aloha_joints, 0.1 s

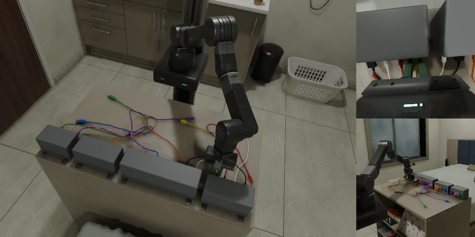R joints -34 65 47 -7 60 37, 702 333 894, 17 -1 -99, 0 -100 1, 14. Torso joints 487. Base. Camera 1232 287 1739, -66 -15 -74, -30 95 7
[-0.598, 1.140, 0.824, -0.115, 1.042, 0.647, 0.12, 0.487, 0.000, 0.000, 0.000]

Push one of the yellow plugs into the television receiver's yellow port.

[-0.596, 1.141, 0.819, -0.116, 1.040, 0.645, 0.00, 0.487, 0.000, 0.000, 0.000]
